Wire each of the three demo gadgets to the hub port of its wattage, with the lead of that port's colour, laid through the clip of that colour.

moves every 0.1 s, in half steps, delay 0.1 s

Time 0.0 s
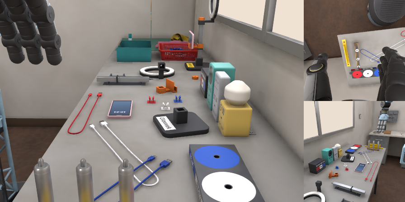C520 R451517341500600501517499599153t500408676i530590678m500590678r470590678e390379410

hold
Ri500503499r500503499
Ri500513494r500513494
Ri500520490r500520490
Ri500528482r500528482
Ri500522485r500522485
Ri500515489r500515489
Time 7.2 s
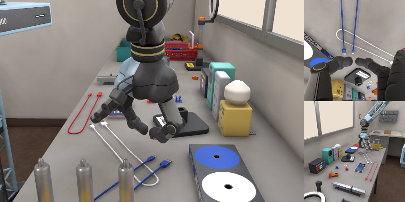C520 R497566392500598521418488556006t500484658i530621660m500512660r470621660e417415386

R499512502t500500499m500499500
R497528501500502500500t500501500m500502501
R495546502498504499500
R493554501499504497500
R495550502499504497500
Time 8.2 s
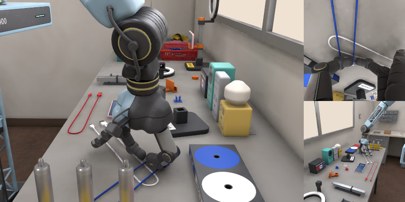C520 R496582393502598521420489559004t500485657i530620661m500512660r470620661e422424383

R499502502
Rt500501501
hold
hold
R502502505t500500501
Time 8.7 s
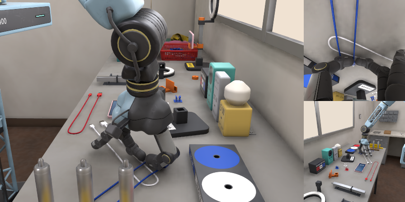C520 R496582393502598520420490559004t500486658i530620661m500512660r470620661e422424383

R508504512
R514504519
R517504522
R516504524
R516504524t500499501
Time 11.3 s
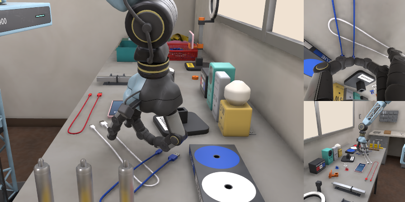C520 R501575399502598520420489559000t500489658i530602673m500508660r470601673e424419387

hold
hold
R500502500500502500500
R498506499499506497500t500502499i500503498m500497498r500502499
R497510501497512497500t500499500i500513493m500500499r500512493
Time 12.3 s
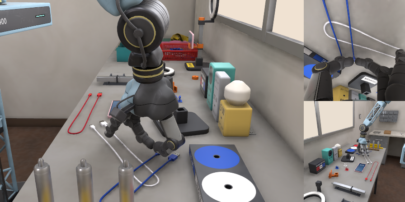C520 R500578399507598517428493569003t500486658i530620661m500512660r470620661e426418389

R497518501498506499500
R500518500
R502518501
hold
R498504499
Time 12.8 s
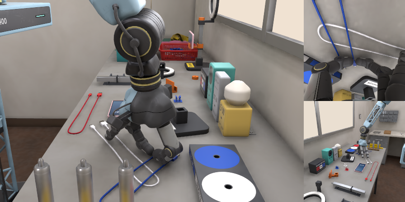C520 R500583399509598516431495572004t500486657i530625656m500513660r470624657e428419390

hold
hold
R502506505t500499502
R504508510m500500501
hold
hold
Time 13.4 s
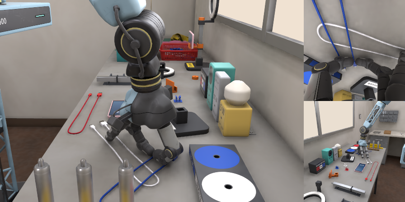C520 R501583399509598515431495573003t500486657i530625656m500512659r470624657e429419390

Rt500498503
hold
Rt500499502m500499501
Rt500503502m500496501
Rt500503501
Rt500503501m500500501
Rt500501500i500498502m500497499r500499501
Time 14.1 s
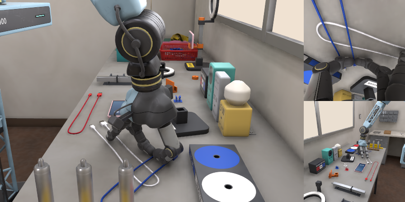C520 R501583400509598515431495573000t500487657i530625656m500510660r470624657e429419391

Rt500502499i500493506m500495497r500494505
Rr500493506
Ri500493506r500492506
Ri500492506m500495498r500492506
Rr500492506
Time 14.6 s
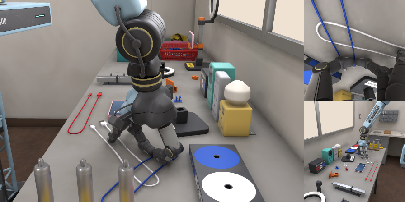C520 R501583400509598515431495572000t500488657i530621661m500510659r470618662e430419391

Ri500492506r500492505
Ri500492506r500492505
R501506503r500493504
R501494503r500492504
R501480503
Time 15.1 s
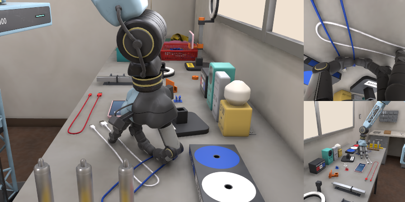C520 R501583400508598516431494572000t500487657i530618662m500510660r470606670e429420390

R499466502i500492506r500496502
R500462500t500501500i500494504m500497499r500501500
R501474498i500497502m500498499r500505498
R500490500i500501499r500506497
Ri500502498r500506497
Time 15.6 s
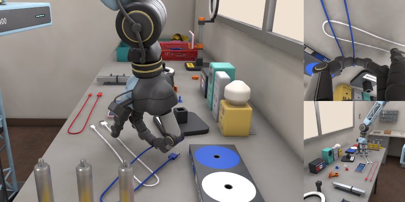C520 R501576400509598515431495572000t500487658i530608670m500509660r470603672e426415392

Rr500504497
R498500504
R490494520502492501500
R480488539501482503500
R471482555503474503500r500502499
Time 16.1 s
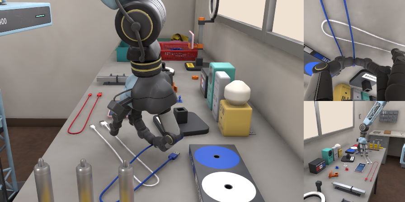C520 R500576402508598516430494571000t500487658i530610668m500509660r470608669e426414392

R466478566503468503500
R462476571503466503500
R463478575503468503500t500502499m500497499r500499500
R472482579503474503500i500498501r500498502
R480488587503480503500i500497502r500497502
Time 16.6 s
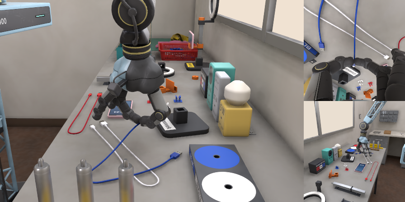C520 R491570419501598519413491549000t500487658i530610668m500509660r470610668e424408395

R488492592
R495496597501496503500i500500501r500499500e543478552
R498498599i500501499r500502499
R500498600500496500500i500502499
R497498598i500501499
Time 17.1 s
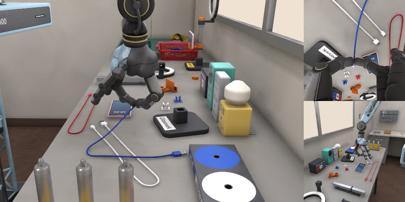C520 R488568443498598520409489540000t500487658i530609669m500509660r470608669e432402407

R498498599502500501500i500499500m500496498r500499501
R514498597502514501500m500497498
R527496593500526500500i500498501m500496498
R536496591500538500500t500503499i500498502
R541494590502542501500t500503498i500496503m500495497r500498501
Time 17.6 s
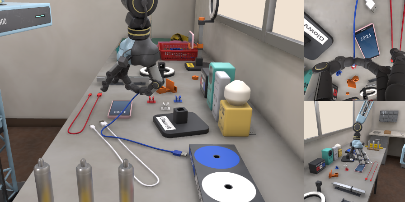C520 R490568469499598520413489548000t500487658i530608669m500509660r470609669e445398425

R545494585503544499500i500495503
R544496583501544498500r500497501e536490586
R549498576500548500500i500496502r500496502e533496583
R557500560498550499500r500496502e532500580
R569504515496548498500r500495502e526506558
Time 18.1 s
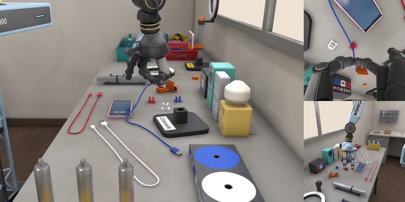C520 R502567491507598519440489579000t500487658i530602673m500509660r470605671e456395448

R576510468496544498500e524512531
R579516439496540498500
R576518436494538500500
R565518451494530500500
R554516468496522498500
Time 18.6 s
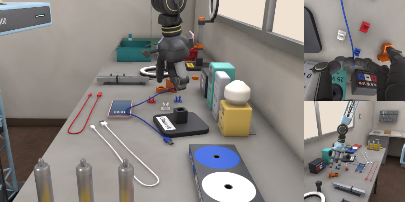C520 R522570485513599511475493597000t500487658i530601673m500509660r470600673e463399457

R542518476496516498500
R535516484496510498500
R521510496498506499500r500501500
R508504497t500502499i500501499m500496498r500502500
Ri500504498m500497498r500504498
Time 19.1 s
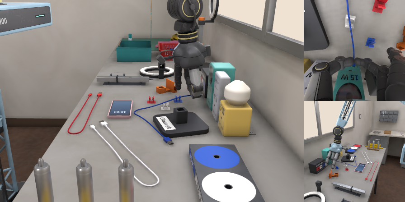C520 R533574479515599506489495599000t500487658i530601673m500509660r470600673e468405459

Ri500506497r500506497
Ri500507496r500506496
R503498497r500505497
R507498494
R507498492i500502499r500503499
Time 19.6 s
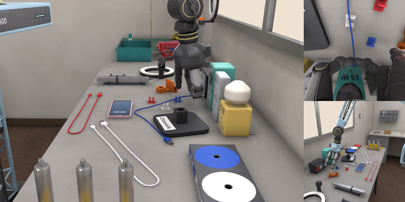C520 R533574479515599506489496599000t500487658i530608670m500509660r470607670e468405459

R507500492
R505498493
Ri500501499r500501499
Rr500502498
hold
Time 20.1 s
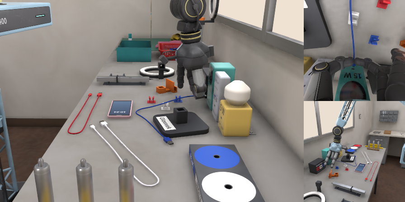C520 R535574477515599506489495599000t500487658i530610668m500509660r470611668e468405458

Rr500499500
R504498500
R511498500
R511500500
R507502499
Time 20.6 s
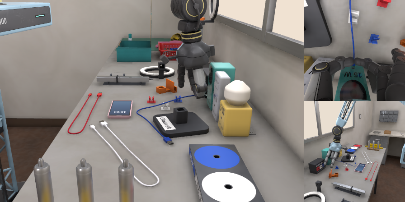C520 R536573477515599506489495599000t500487658i530611668m500509660r470610668e468406457

R504502500
hold
R504500500
hold
R503500497
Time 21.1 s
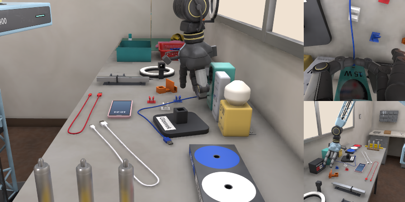C520 R537574477515599506489495599000t500487658i530611668m500509660r470610668e469406457

hold
R504498500
R504498502
hold
Ri500498502m500496498r500499501
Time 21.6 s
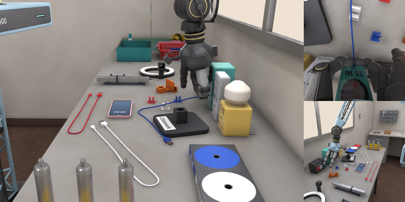C520 R537574477515599506489495599000t500487658i530611668m500509660r470610668e469407457

Rt500503499i500496503m500495498r500497502
Ri500494504m500495497r500495504
Rr500493504
R505498504t500503498i500496502
R503498508i500497502
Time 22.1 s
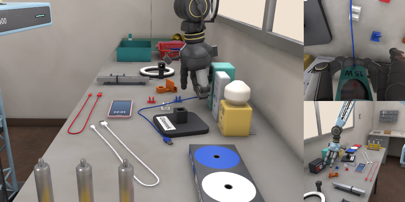C520 R537574477515599506489495599000t500487658i530605671m500509660r470604672e469407457

R503496508i500497502r500498501
R503496508500498500500
R505496509
R505498509
R510498508501494498500
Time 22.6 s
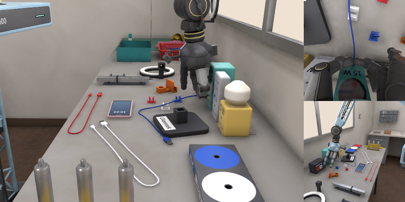C520 R537573478515599506489496599000t500487658i530602673m500509660r470601673e469406458

R515498506501492498500
R518498503501492498500
R522498505500492500500
R525498508
R527498507501496498500
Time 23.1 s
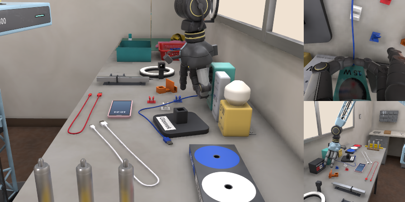C520 R538573477514599507484495599000t500486658i530602673m500508659r470601673e469407455

hold
R527498509
hold
hold
R522498509
R517498507501500498500
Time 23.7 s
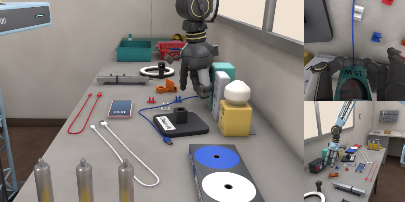C520 R538573477514599507483495598000t500486658i530602673m500508659r470601673e469408454

R513498505501502498500
R508500506501504498500
R506500507
R506500507498502499500
R505498509500502500500
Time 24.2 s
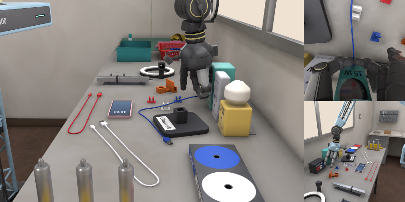C520 R538574477515599507486495599000t500486658i530602673m500508659r470601673e469407455

R504498510500502500500
hold
hold
hold
R507500503503500499500
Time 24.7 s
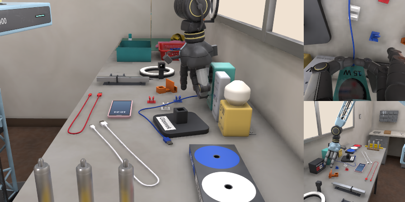C520 R537573478515599506487495599000t500486658i530602673m500508659r470601673e469407457

R509500504
R512498503504498500500
R514498503
R516498504
R517498507
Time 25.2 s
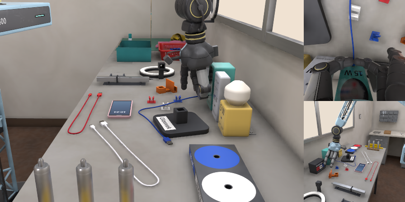C520 R538574477514599509487493599000t500486658i530602673m500508659r470601673e468408453

R519498506
R521498506501498498500
R523498507
hold
hold
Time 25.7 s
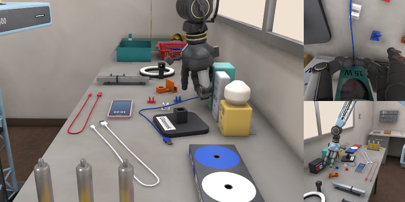C520 R538574477514599509487493599000t500486658i530602673m500508659r470601673e469408453

R516496509
hold
R515496511
R514496512
R515496511501498498500
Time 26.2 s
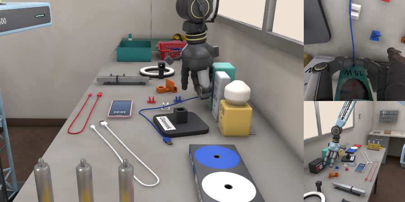C520 R538574477514599509487493599000t500486658i530602673m500508659r470601673e469408453

R518496509501496498500
R520496508
R518498509500496500500
hold
R518498509501496498500
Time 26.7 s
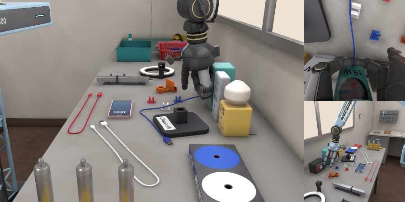C520 R539574478514599509485493599000t500486658i530602673m500508659r470601673e469409453

hold
R517498507
hold
hold
R517498505501494498500
R519498506501490498500
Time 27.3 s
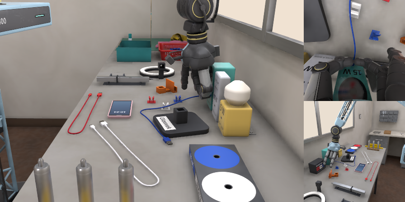C520 R539574478514599509484493599000t500486658i530602673m500509660r470601673e469409452

hold
hold
hold
R511500505t500506498m500492497r500499501
R506500502t500505498m500494497r500498501
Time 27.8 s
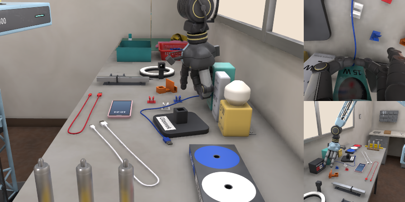C520 R539574478513599510481492598000t500486658i530602673m500509660r470601673e469409451

R500500500t500501499m500498499r500499500
R497502501t500499500m500500499r500501499
R496502500m500501500
Rt500498500
R496500500t500497500i500503498m500503500r500503498
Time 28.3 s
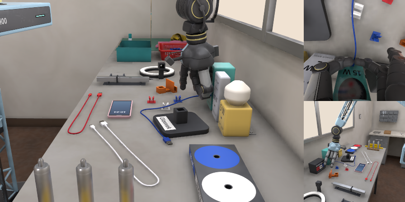C520 R538574478514598510480493598000t500486658i530602673m500509660r470601673e468409451

R496500500t500496500i500512492m500505500r500512493
Rt500498500i500515490m500505500r500518489
Ri500515489r500517489
Ri500512491r500512491
Ri500508493r500507494
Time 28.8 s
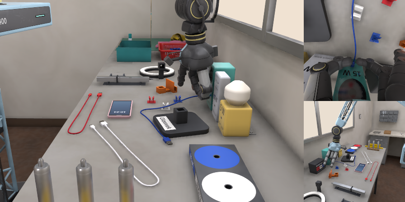C520 R538574478514598510480493598009t500483658i530617663m500515660r470619662e468408450

R497496501i500505496
R491482501500502500500
R483464499500506500500t500498500i500502499m500502500r500501499
R470452499500514500500t500495500m500505500
R458450496502524501500
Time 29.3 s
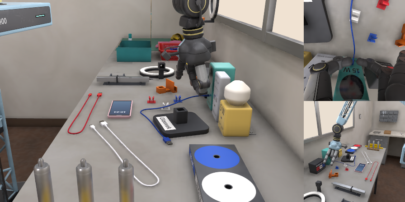C520 R535569478515598510483493598011t500482658i530625657m500516660r470624658e466405451

R452456480503536499500i500501499
R446464458504548500500
R441474437504556500500
R441482422504560500500
R443490416503562499500
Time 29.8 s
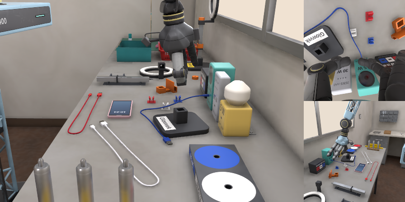C520 R521559468519598506524490597019t500478658i530623659m500520660r470624657e454391455

R449494412503562499500
R457502411503562499500
R464510408503562499500
R475520408503562499500
R483526409502562496500
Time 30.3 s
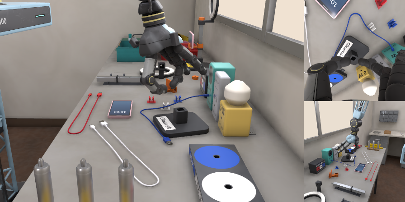C520 R510560444522598497572486567019t500478658i530623659m500520660r470624657e448386454

R490530407500560496500
R494532409500558496500
R497528428501548498500
R500520448501534498500
R498510473498516499500
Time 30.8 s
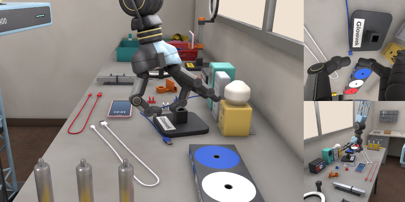C520 R508567422520597488596483524019t500478658i530623659m500520660r470624657e454392451

hold
hold
hold
R503518493509500504500t500499500m500501500
R505538487519502508500t500498500
